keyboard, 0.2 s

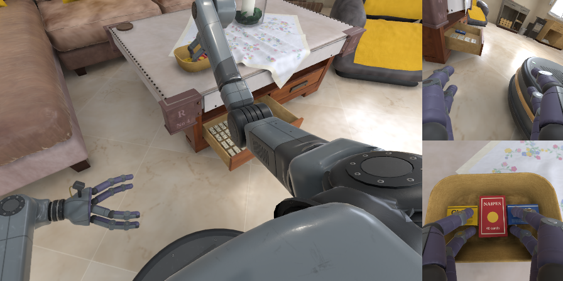R -38 463 879, -29 85 44, 84 0 54, 75, tips 22 -47 175, 22 47 176, -22 47 176, -22 -47 176. L -267 630 256, 89 34 31, 41 -29 -86, 151, tips 22 88 176, 22 -88 176, -22 -88 176, -22 88 176. Camera 820, 0 78 63, 100 0 0

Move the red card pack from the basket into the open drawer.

R> f3
